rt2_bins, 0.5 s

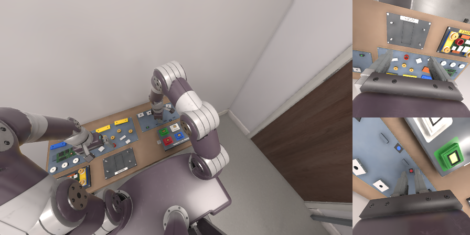R 453 -124 35, 0 0 -100, -88 47 -1, 21. L 332 219 164, 0 0 -100, 0 100 0, 94. Base. Camera 6 -30 743, 49 -24 -84, -43 -90 0

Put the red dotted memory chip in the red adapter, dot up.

0 128 128 118 129 128 128 198 128 128 128 128 128 128 0 128 128 128
